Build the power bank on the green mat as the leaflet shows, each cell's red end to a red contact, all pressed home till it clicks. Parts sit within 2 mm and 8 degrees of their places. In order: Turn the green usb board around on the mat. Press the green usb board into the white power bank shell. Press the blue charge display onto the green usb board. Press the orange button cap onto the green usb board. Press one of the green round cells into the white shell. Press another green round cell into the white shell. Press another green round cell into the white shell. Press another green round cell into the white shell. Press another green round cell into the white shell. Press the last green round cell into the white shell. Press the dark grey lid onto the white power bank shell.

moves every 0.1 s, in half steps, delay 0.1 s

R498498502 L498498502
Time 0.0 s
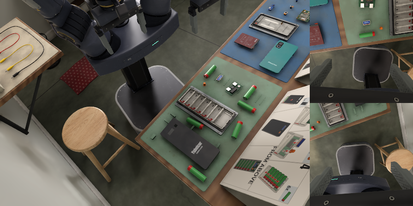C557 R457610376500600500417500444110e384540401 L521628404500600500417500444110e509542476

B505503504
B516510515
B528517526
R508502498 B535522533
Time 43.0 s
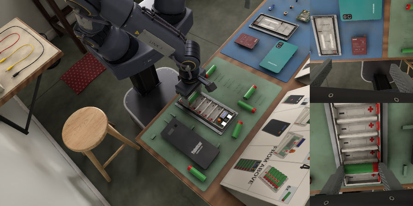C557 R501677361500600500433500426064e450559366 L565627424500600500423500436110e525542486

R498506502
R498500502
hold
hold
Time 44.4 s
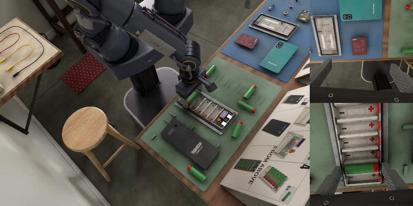C557 R501677362499600500432500426076e450559366 L565627424500600500423500436110e525542486

R508468498500492500500
R520468496500480500500
R548478487500452500500
R578492481500426500500
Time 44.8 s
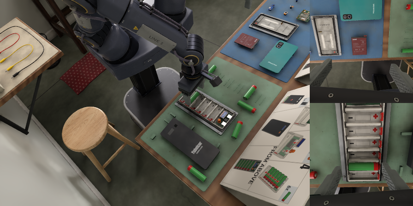C557 R504671361500600500441500419076e448558367 L565627424500600500423500436110e525542486

R597500476500408500500
R603500475500400500500
R605498473500396498500
R605498473500398498500
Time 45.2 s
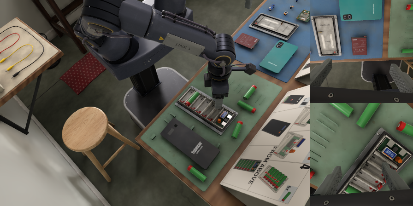C557 R525671355499600500506500400076e457569361 L565627424500600500423500436110e525542486

R599498474500404498500
R589500478500412500500
R562502484500438500500
R533504493500466498500
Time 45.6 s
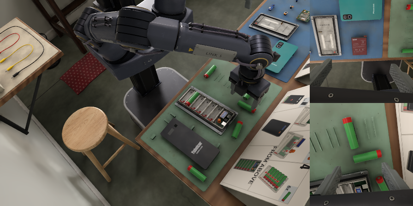C557 R546671350499600500567501426076e471585359 L565627424500600500423500436110e525542486

R512502497
R502502500
R500502500
hold
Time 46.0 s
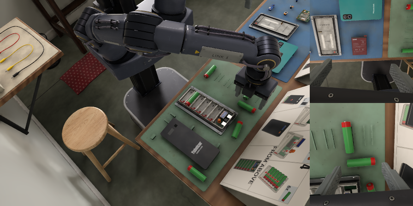C557 R548672350500600500573500432076e474590360 L565627424500600500423500436110e525542486

hold
hold
R496504499500498500500
R494510499
R494524499e498516490
